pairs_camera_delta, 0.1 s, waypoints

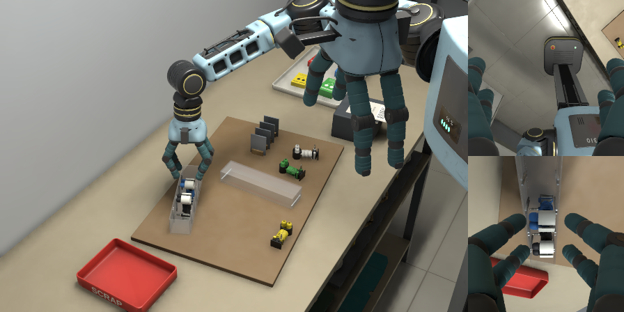R -103 31 1478, -1 88 48, 100 6 -8, 36, tips 19 -26 132, 19 26 132, -19 26 132, -19 -26 132. L 127 -35 706, 0 79 61, -32 -58 75, 112, tips 19 66 131, 19 -66 131, -19 -66 131, -19 66 131. Base. Camera 1040, 0 -79 -61

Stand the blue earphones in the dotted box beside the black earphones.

R: position x=+0 y=-1 z=+0 rotation rx=+0.2 ry=+0.3 rz=+0.1 grip=+36 thumb thumb_x=+0 thumb_y=-23 thumb_z=+2 index index_x=+0 index_y=+26 index_z=+2 middle middle_x=+0 middle_y=+26 middle_z=+2 ring ring_x=+0 ring_y=-26 ring_z=+2 | L: position x=+0 y=+0 z=+0 rotation rx=+0.0 ry=+0.0 rz=+0.1 | base forward=+0 left=+0 turn_left=+0.1
